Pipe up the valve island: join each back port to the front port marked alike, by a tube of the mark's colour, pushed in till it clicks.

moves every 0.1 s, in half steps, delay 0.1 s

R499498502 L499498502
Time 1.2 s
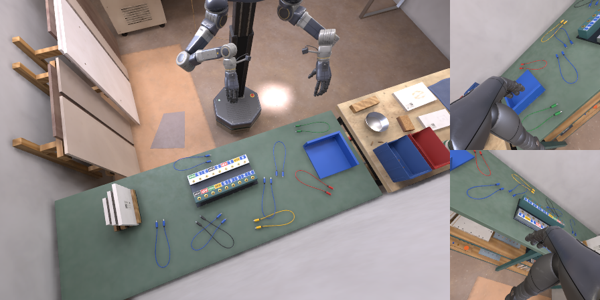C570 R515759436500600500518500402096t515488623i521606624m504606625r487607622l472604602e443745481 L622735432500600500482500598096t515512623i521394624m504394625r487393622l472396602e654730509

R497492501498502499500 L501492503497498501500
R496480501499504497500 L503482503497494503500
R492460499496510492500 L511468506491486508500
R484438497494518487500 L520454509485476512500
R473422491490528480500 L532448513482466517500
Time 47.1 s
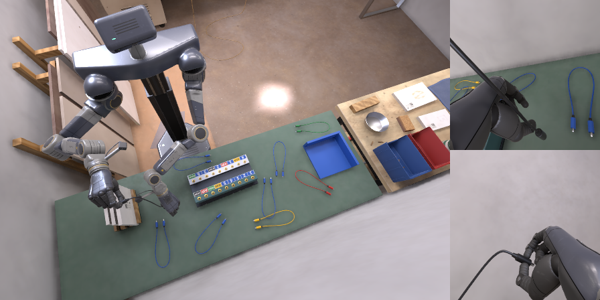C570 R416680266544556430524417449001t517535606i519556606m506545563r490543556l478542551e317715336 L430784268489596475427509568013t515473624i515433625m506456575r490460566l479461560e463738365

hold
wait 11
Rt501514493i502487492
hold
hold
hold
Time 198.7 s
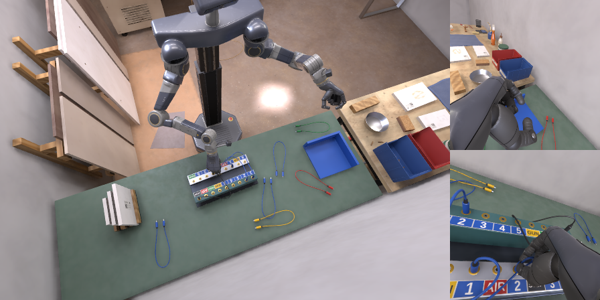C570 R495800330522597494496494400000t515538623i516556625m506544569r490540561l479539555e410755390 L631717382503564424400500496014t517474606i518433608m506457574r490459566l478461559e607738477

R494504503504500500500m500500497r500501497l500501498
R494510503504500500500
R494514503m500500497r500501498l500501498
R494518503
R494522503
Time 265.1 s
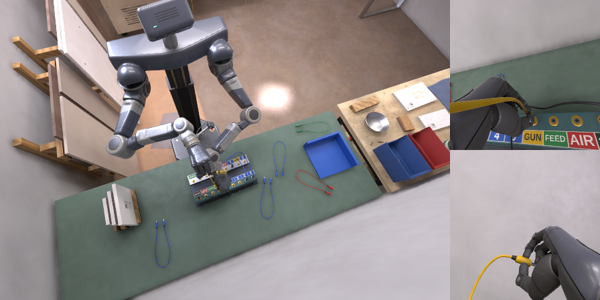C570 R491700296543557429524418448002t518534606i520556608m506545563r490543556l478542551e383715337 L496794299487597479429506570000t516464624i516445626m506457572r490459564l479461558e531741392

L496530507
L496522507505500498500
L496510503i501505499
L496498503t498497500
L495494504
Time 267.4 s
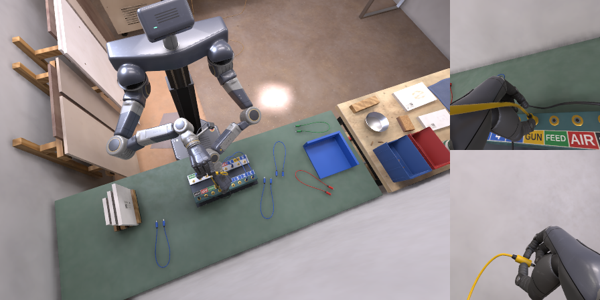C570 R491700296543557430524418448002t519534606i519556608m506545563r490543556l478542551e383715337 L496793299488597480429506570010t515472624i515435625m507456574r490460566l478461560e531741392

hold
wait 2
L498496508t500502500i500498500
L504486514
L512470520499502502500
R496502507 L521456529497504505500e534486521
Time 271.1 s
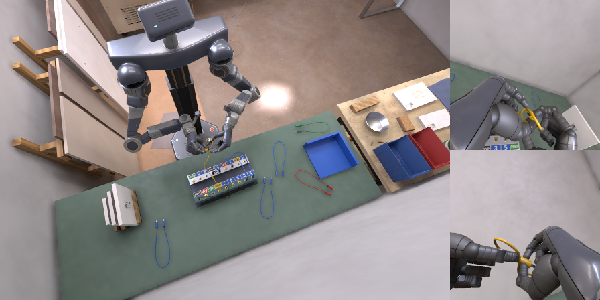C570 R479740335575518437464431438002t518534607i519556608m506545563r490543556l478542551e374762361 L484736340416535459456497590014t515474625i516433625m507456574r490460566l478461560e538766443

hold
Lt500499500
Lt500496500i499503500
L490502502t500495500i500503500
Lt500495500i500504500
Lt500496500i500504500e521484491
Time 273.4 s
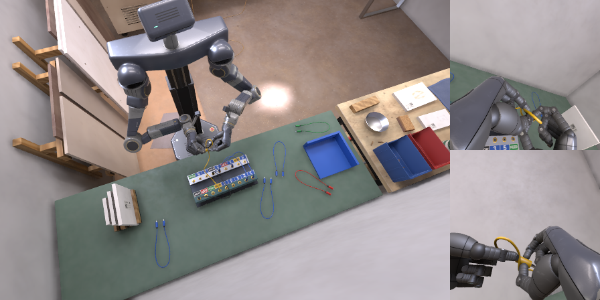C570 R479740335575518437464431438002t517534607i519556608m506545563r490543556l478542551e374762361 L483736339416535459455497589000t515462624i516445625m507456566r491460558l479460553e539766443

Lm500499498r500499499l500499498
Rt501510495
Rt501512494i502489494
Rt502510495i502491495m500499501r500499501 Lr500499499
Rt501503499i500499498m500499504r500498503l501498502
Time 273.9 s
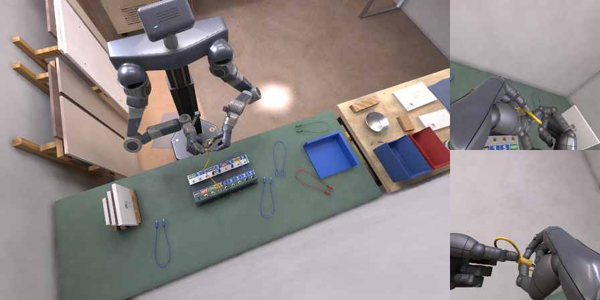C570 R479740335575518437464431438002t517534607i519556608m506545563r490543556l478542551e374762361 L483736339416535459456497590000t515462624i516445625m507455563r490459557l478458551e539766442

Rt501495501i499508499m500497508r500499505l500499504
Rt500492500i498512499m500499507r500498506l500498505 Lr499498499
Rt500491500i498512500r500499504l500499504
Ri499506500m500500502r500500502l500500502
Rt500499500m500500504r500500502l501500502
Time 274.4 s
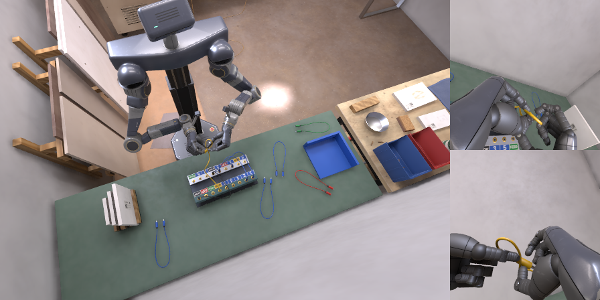C570 R479740335575518437464431438015t517526607i517568607m506543571r490541562l478539556e374762361 L483736339416535459456497590000t515462624i516445625m507455563r490457556l478458551e539766442

Ri500499500r500500502
hold
Rr500500502l500500502
R488504505
R478504511t500501499
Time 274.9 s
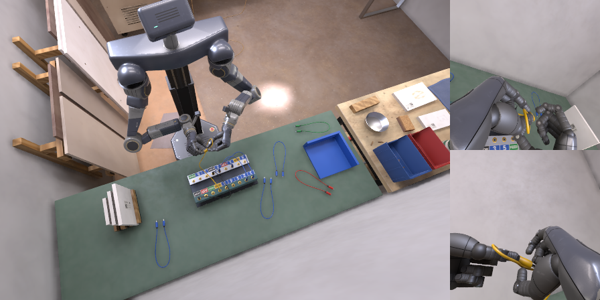C570 R479740335575518437464431438015t517526607i517568607m506543574r490541564l479539558e374762361 L483736339416535459456497590000t515462624i516445625m507455563r489457556l478458551e539766442

R468506517r500499501
R460506519
R460506519
R468506517
R480504512
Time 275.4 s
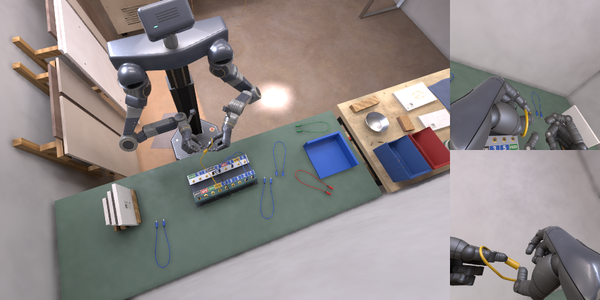C570 R472741338575518436464431438014t517527606i517568607m506543574r490540566l478539560e368760362 L483736339416535459456497590000t515462624i516445625m507455563r489457556l478458551e539766442

hold
hold
hold
hold
R493504505
hold
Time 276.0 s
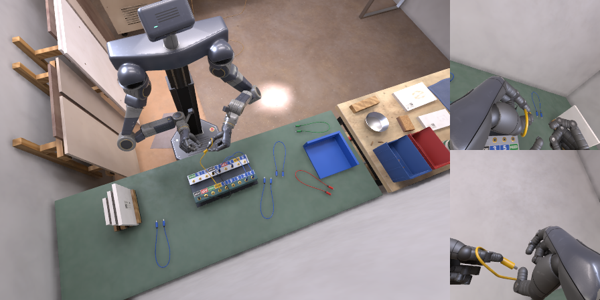C570 R470741339575518437464431438014t517527606i517568607m506543574r490540566l478539560e366760362 L483736339416535459455497590000t515462624i516445625m507455563r489457556l478458551e539766442

R494504506
hold
R495504504
hold
R494502503 L494504503
R492490502500500500500 L502502505502500496500
R487476500503502499500 L517502507506498494500
R474456493505504498500e513498493 L543510509508496489500
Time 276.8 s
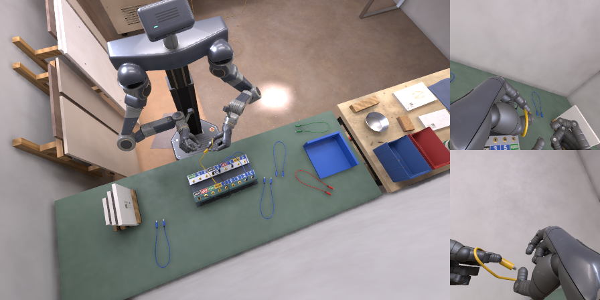C570 R470740339575518436464431437014t517527606i517568607m506543574r490540566l478539560e366760362 L484736339416536459455497589000t515462624i516445625m507455563r489457556l478458551e539766443

R459440483511508497500e508496493 L565524510513492480500
R439432470518512496500e505500498 L579542513518490471500
R422434458522516496500e503502499 L584560513522488467500
R410444452525518495500e499498497 L580576511524486463500
R405456444526518494500e498492495 L571586511525486461500
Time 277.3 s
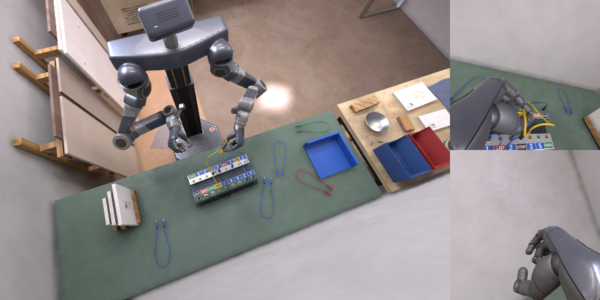C570 R455722330569527432454444431014t517527606i517568607m506543574r490540566l478539560e360758365 L507747342432561460446495584000t515462624i516445625m507455563r489457556l478458551e547757451

R401468440526518494500e494488490 L559598509527486462500
R397474438527518492500e492480485 L549606506524484463500
R396480435529518493500e492472477 L538612505524484463500
R396484435528518495500e489466474 L527614505524486463500e502502471
R394488436529518493500e488462471 L515608506521490468500e497506467
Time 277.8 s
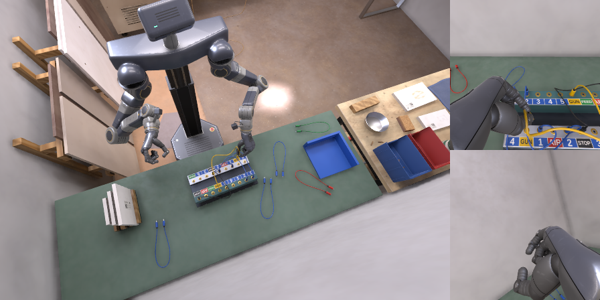C570 R432714314560540431441463428014t517527606i517568607m506543574r490540566l478539560e353756368 L523773343460586468434497575000t515462624i516445625m507455563r489457556l478458551e547757453

R394490436529518493500e489460469 L508594506517492477500e494510469
R394494436527518492500e492458468 L502568505511494483500e496506473
R394498436527518492500e493456467 L498542504506496489500e500500475
R394504436528518495500e496456466 L497520505
R398508436525516495500e498458465
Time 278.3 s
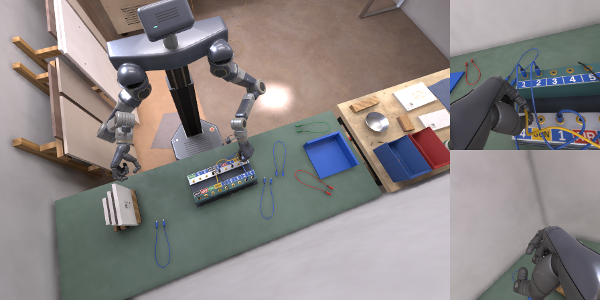C570 R404712296551554434428485432014t517527606i517568607m506543574r490540566l478539560e344749370 L527795344480596478429501570000t515462624i516445625m507455563r489457556l478458551e544761450

R409514445521514495500e501466469
R423518454515510497500e504474471
R444518470508506498500e510482473
R466516484504504497500
R482510495
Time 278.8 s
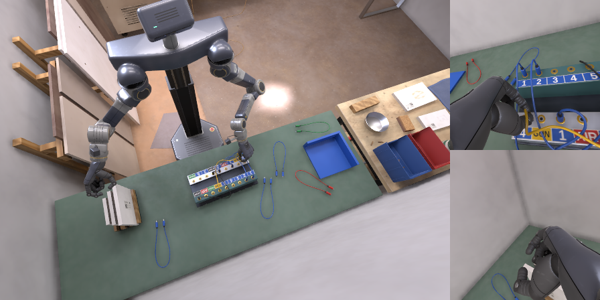C570 R381716281547564439421500439014t517527606i517568607m506543574r490540566l478539560e340745371 L527796344480596478428501570000t515462624i516445625m507455563r489457556l478458551e544761450

hold
R496502503
hold
hold
hold
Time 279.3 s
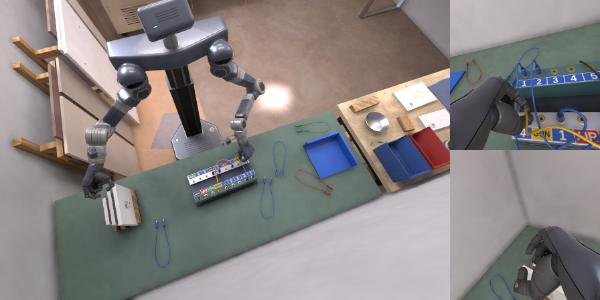C570 R380716281546564439420500440014t517527606i517568607m506543574r490540566l478539560e340746371 L527796344480596478428501570000t515462624i516445625m507455563r489457556l478458551e544761450

R493504501
L498504504
R495504502
hold
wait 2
L490504502
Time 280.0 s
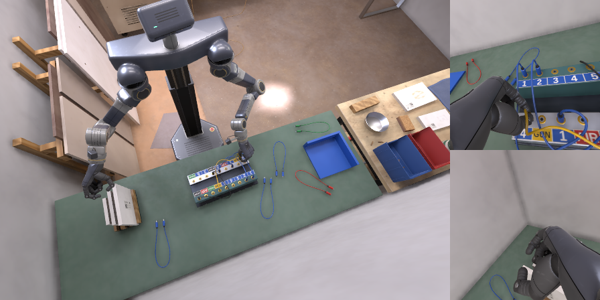C570 R380717281546564438420500440014t517527606i517568607m506543574r490540566l478539560e340746371 L527796344480596478428501570000t515462624i516445625m507455563r489457556l478458551e544761450

L486506497
L483510493
L481512492
L484510496
L491508500
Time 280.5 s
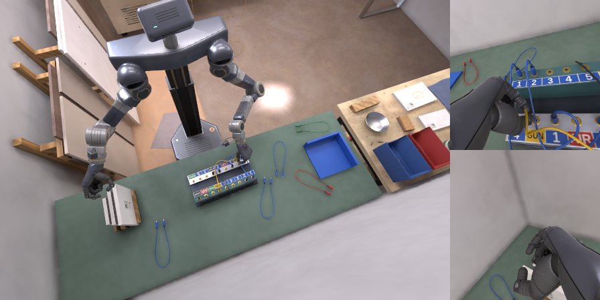C570 R380717280546564439420500440014t517527606i517568607m506543574r490540566l478539560e340746371 L524797342480596479428501570000t515462624i516445625m507455563r489457556l478458551e543762447

L494506503
hold
hold
hold
L497504505498500504500
L498502504497500510500
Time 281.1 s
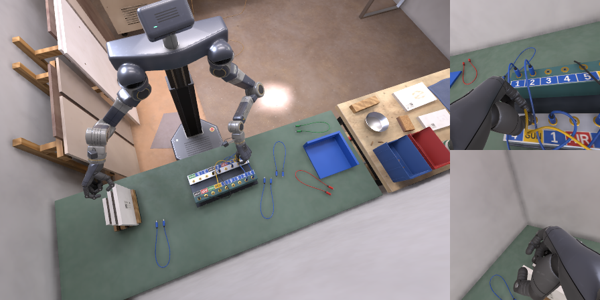C570 R380717281546564438420500440014t517527606i517568607m506543574r490540566l478539560e340746371 L524798341480596478428501570000t515462624i516445625m507455563r489457556l478458551e543762447

L498502504495500513500
L499502506496500512500
L498504508
L497506505499502502500
L494512503501502498500
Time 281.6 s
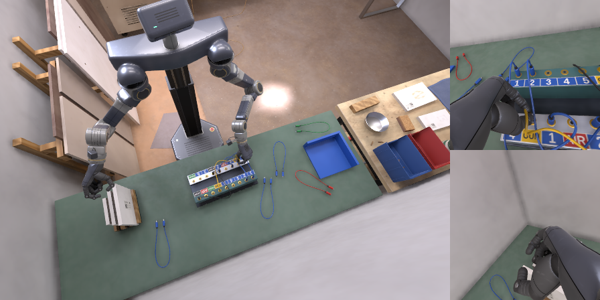C570 R380717281546564438420500440014t517527606i517568607m506543574r490540566l478539560e340746371 L524797341472593475428497569000t515462624i516445625m507455563r489457556l478458551e541763451

L494514503506500494500
L494518503514500487500e522480446
L492522502519500481500
L494524503517500486500
L495526504511500492500
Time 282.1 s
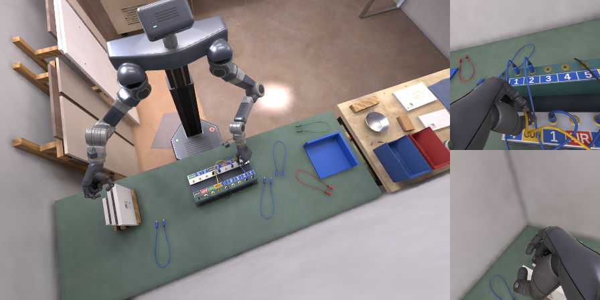C570 R380717281546564438420500440014t517527606i517568607m506543574r490540566l478539560e340746371 L524800341479596482428497570000t515462624i516445625m507455563r489457556l478458551e543762445

L494524506
hold
hold
hold
L497512505
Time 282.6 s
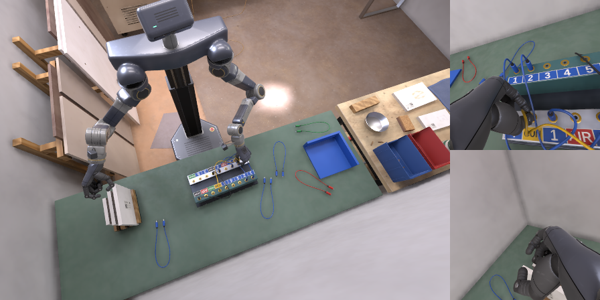C570 R380717281546564438420500440014t517527606i517568607m506543574r490540566l478539560e341746371 L524801341482597485428497570000t515462624i516445624m507455563r489457556l478458551e544761442

L497506505
L495502504
L495498504
hold
Lt501493498i501507498
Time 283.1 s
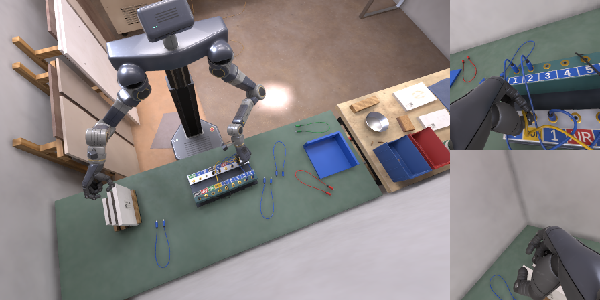C570 R380717280546564439420500440014t517527606i517568607m506543574r490540566l478539560e340746371 L524801341482597487428496569000t515462624i516445625m507455563r489457556l478458551e544761442

Lt500496499i500503499r500500501
Lm500500501r500501502l500500501
Li501504499m500500502l501501502
hold
Lt501496499i501504499m500500502r500501502
Lt500501500i499499500m500501505r500500503l501501502
Lt500507500i499493500m499500505r500502506l501501506
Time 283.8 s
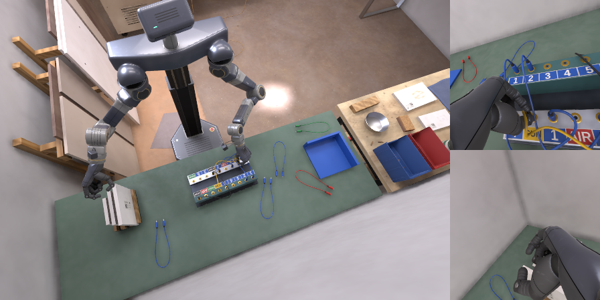C570 R380717281546564438420500440014t517527606i517568607m506543574r490540566l478539560e340746371 L524800341482597486428496569000t515462624i517444625m507455565r490458558l479459553e544761442

Lt500509500i499491500m499501507r500501504l500500504
Lt500509500i499492500l500500503
Lt500507500i499496500m500501504r500500502l500500502
Ll500501502
Lr500500502
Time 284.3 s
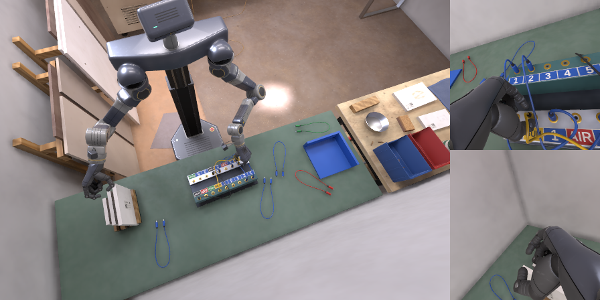C570 R380717281546564439420500440014t517527606i517568607m506543574r490540566l478539560e340746371 L524800341482597486428496569011t515473624i515436625m506457574r490459564l479461559e544761442

Lr500500502
hold
hold
Lt501500500
hold
Lt501499500
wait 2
R504502500 L499496506t500502501i500497500
R518502501 L503488511t500503501
R542508498 L508472515
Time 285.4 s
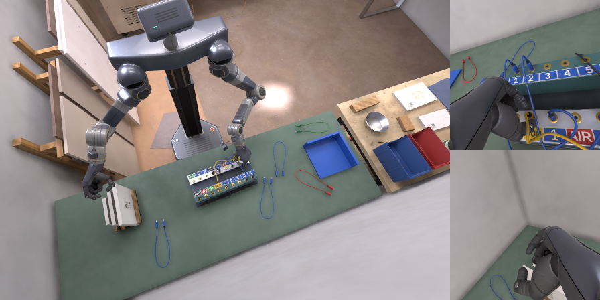C570 R381717280546564439420500440014t517527606i517568607m506543574r490540566l478539560e341746370 L524800341482597486428496569011t515472624i515435625m506457574r490459566l478461559e544761442

R564518496e544480440 L508454518e523472487
R582536496e552490442 L508432515498498499500e529464479
R587552494e562500445 L507414513496496500500e529464472
R585566494502502501500e568508450 L506400510492490502500t500500499e524466468
R580574495504504502500e570508454 L510390507488484505500t500499499e522466468
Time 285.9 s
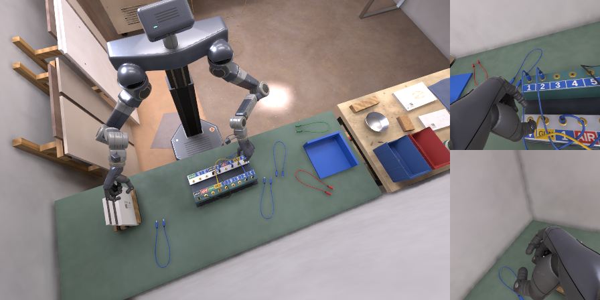C570 R401724279546564439420500440014t517527606i517568607m506543574r490540566l478539560e348747363 L527784345482597484427498568015t515475625i515433625m506457574r490459566l478461559e549755442

R573584496510508503500e575502449 L516386509483476507500e520468472
R565590497518514505500e583494442 L526384511478472507500e519470478
R558594497527522510500e597484434 L538388514476470507500e517472486
R551598498532530513500e610476434 L551394516475468509500e515472492
R540600497535534514500e615474442 L561400517473466508500e514474499
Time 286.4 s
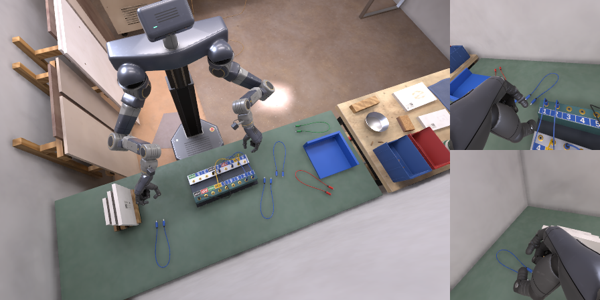C570 R423750277533576444412503452014t517527606i517568607m506543574r490540566l478539560e368750353 L537749346483590460412504546014t515474624i515433625m506457574r490459566l478461559e555746438

R531602496534532516500e617474451 L569404519473468508500e512478502
R521596500533530515500e608474463 L578412519475468509500e510482507
R511584501528526511500 L584420520475468509500e507486508
R502560501521518507500 L592432522474468506500e504494514
R496536503513510505500 L595444522474468506500e502498510
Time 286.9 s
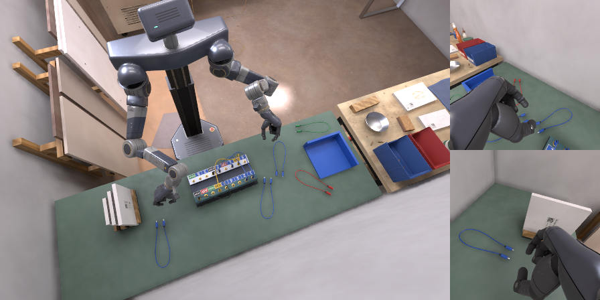C570 R430775276508593464402501480014t517527606i517568607m506543574r490540566l478539560e386748347 L560724350492576435401504516014t515474624i515433625m506457574r490459566l478461559e558741443

R495516504 L591460521478474507500e499504506
L578476519484480505500e496506503
R494502503500500500500 L554490513489486503500e496506498
L530498507
L510500503497498501500
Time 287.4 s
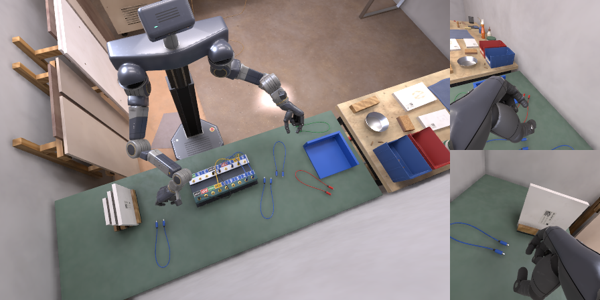C570 R429778277505594467401500483014t517527606i517568607m506543574r490540566l478539560e388748347 L581717354503565424400500496014t515474624i515433625m506457574r490459566l478461559e558742447

hold
hold
B501499500
B504492500
B511478501
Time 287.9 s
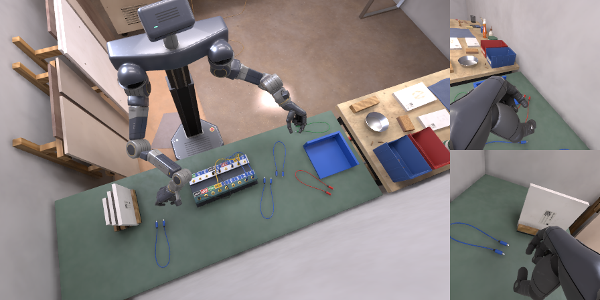C570 R429778277506594467401500483014t517527606i517568607m506543574r490540566l478539560e388748347 L583717354503564424400500496014t515474624i515433625m506457574r490459566l478461559e557742447

B517465501
B520458501
B520458501
R486514483 B518464501
B512477501
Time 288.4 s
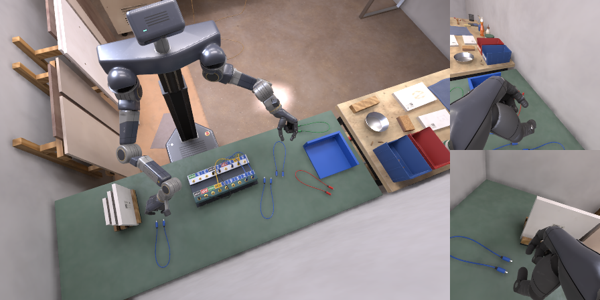C570 R416778263506594467401500483014t517527606i517568607m506543574r490540566l478539560e374747332 L569716341504564423400500495014t515474624i515433625m506457574r490459566l478461559e544741430

hold
hold
R523476542
hold
hold
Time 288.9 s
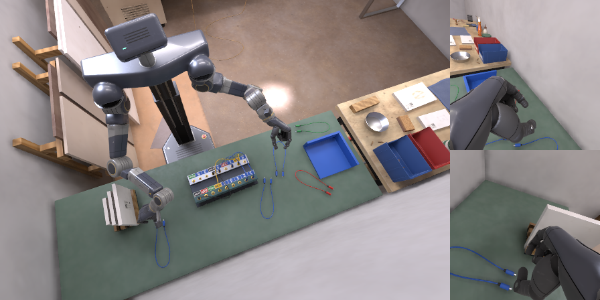C570 R412778259504594467401499484014t517527606i517568607m506543574r490540566l478539560e372747327 L567717339504564423400499494014t515474624i515433625m506457574r490459566l478461559e539743431

R484512480
hold
hold
R488508493 L489498492501500498500
hold
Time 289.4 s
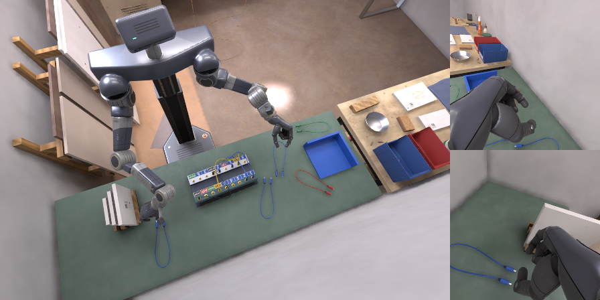C570 R412779257506594467402500483014t517527606i517568607m506543574r490540566l478539560e371747328 L565717335504564424400500495014t515474624i515433625m506457574r490459566l478461559e540741426

R502496517 L505500523 B500500500
R506502519
R507520513
R506550501
R500580491500498500500
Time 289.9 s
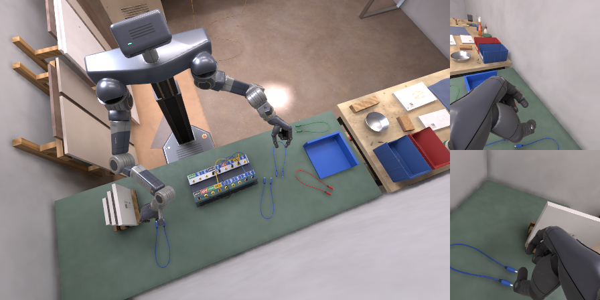C570 R413781257506594467402500483014t517527606i517568607m506543574r490540566l478539560e371748328 L566717337504564423400500495014t515474624i515433625m506457574r490459566l478461559e539743430

R495598488
R495600493 L489498492
R498590499498498499500e556496501
R497570505e554490497
R497544510e553486495
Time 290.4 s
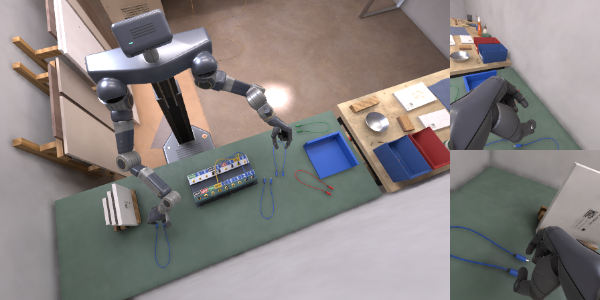C570 R414808254506594467402500482014t517527606i517568607m506543574r490540566l478539560e376755333 L565717335504565424400500495014t515474624i515433625m506457574r490459566l478461559e539743429

R496524511
R501506507
hold
hold
hold
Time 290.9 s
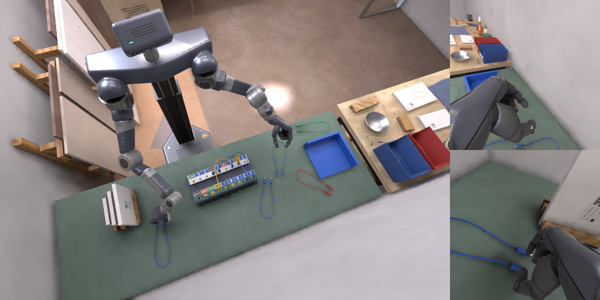C570 R414813255505594466402499482014t517527606i517568607m506543574r490540566l478539560e377756333 L565717336504564423400500495014t515474624i515433625m506457574r490459566l478461559e539743429

R499500506498504499500
R500500509498512499500
R505498512499522497500
R516494513499526497500
R526490514498524495500
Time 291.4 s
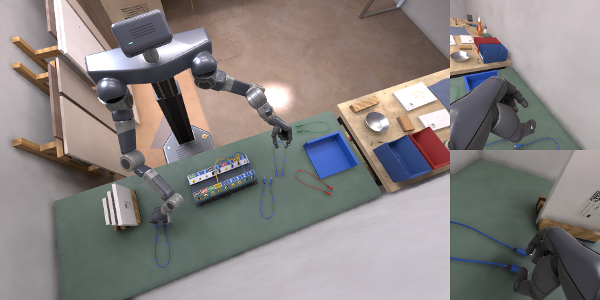C570 R413814255501594466400499494014t517527606i517568607m506543574r490540566l478539560e381754332 L565717336504564424400500495014t515474624i515433625m506457574r490459566l478461559e539743429

R531486515495520493500
R528482515495512493500
R527478513496500491500
hold
hold
